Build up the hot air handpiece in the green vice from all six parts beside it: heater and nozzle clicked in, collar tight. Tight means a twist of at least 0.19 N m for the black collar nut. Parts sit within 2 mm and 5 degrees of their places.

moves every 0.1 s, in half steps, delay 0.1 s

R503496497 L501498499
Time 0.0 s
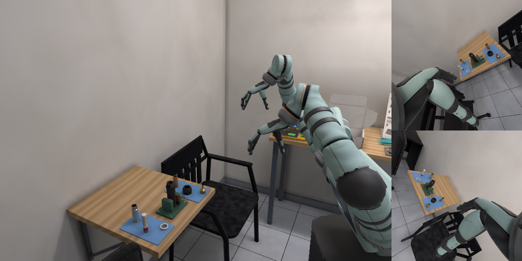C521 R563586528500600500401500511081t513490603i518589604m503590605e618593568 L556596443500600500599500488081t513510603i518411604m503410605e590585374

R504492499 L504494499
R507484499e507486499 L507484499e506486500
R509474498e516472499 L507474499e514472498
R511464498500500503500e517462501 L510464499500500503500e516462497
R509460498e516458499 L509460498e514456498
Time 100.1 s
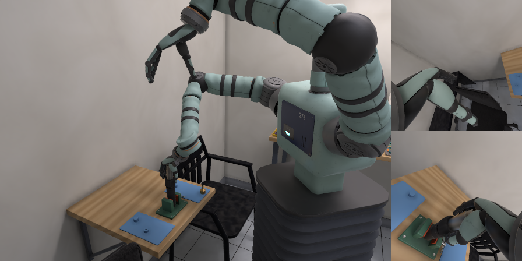C521 R472645487500600501420500560046t513510605i520568605m506569606e505557531 L488529407500600500598500520081t513510603i518411604m503410605e561510362

Rt500512500i500488500m500487500
Rt500499500i500488500m500488500
R500498500499502501500t501509498i499498499m500498498
R500498500499506501500t502524494i498493498m499493496
R504498499500516500500t504537487i498488496m499488494
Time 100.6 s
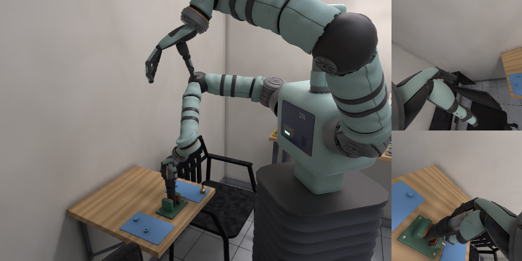C521 R472645487500600500421500562035t513512605i520560606m506560606e505558531 L488529407500600500598500520081t513510603i518411604m503410605e562510362

R503496500500530500500t504536487i499486496m499487494
R501496501500546500500t504537486i498482495m500483494
R500498503500562500500
R500498503500580500500e492528464
R503498503500594500500i498483495
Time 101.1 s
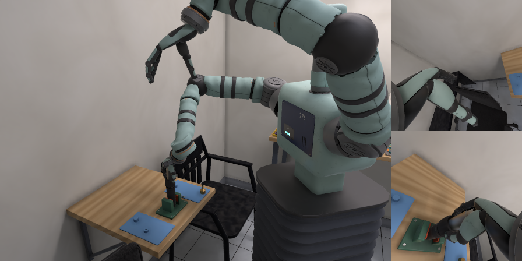C521 R472645486500600500448500585032t511515604i520560605m506561605e503560525 L489529407500600500598500520081t513510603i518411604m503410605e562510362

R503498503499600501500
R503498503499600501500
R503498503500598500500
R503498503500598500500t508537486
R504498502499600501500e501542499
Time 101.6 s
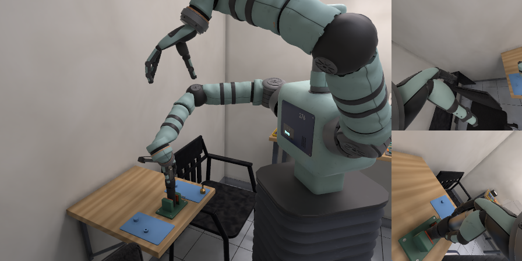C521 R472645486500600501538499593032t509515604i521559605m506560605e502568517 L488529407500600500598500520081t513510603i518411604m503410605e562510362

R504498502499600501500
R503498503499600501500
R501498501500600503500t508537485
R503498500501600501500
R503500500499600501500e521552559
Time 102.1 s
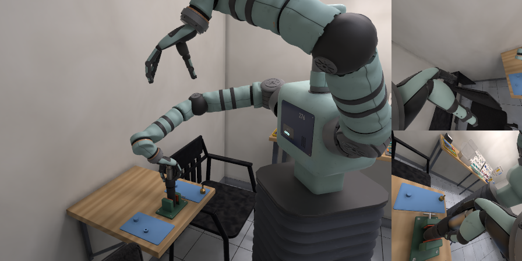C521 R472645486500600500597500522032t511516604i521560605m506561605e504579521 L489529407500600500598500520081t513510603i518411604m503410605e562510362

R503500503499600501500
R503500503499600501500
R504500502499600501500
R504500502500602500500
R504500502500602500500e560564564
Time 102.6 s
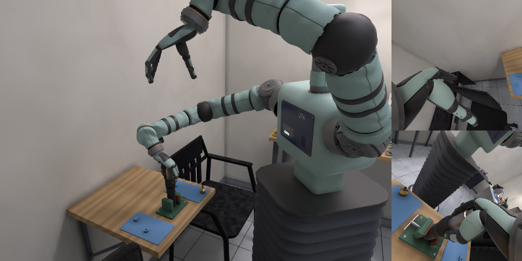C521 R472645486500600500574500433032t513515604i521560605m506560605e512593540 L488529407500600500598500520081t513510603i518411604m503410605e562510362

R504500502501600501500
R503500500501600501500
R503500500499600501500
R503500500499600501500e558552523
R503500500501598501500t509537486m498482493
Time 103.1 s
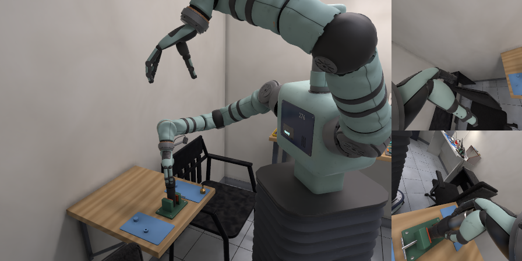C521 R472645486500600501497501400032t512516604i521560605m506561605e529608554 L489529407500600500598500520081t513510603i518411604m503410605e562510362

R501500499501586501500
R500500500500572500500t514536486
R499500501500556500500
R501500499501540501500t516536485i496482494
R506498497501522501500
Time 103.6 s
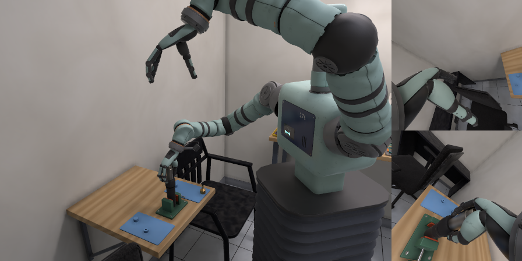C521 R471645486500600499424500435030t506517604i522560605m505560605e537616555 L488529407500600500598500520081t513510603i518411604m503410605e561510362

Rt518536485m500485494
hold
hold
R507498493t513527492i497485496m500488496
R507498493501500499500t505510499i499495499m500496499
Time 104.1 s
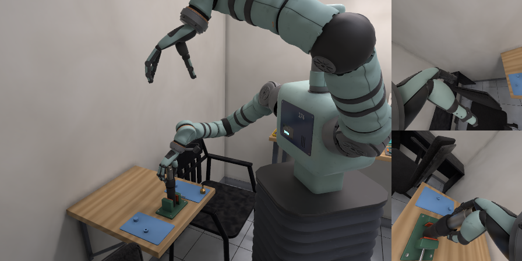C521 R471645487499600500418499443029t507518604i521560605m505559605e538617555 L488529408500600500598500520081t513510603i518411604m503410605e562510362

R507496493t500499500i500501500m500501500
R507492493t500499500i500501500m500502500
R506474495500492500500t501499500i500502500m500502500
R504450496500484500500t502499500i500502500m500502500
R504426499500476500500t502495500i500505500m500505500
